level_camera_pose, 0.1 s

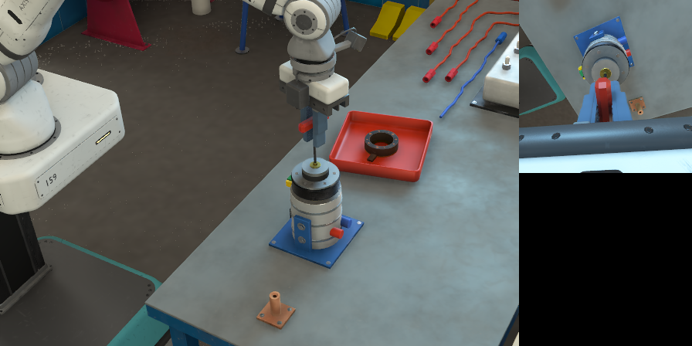R 43 752 1061, -1 100 -1, 66 0 -75, 13. Camera 971, -4 61 79, 100 6 0
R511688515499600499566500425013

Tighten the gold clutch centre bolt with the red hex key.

R511688515499600500540500408000
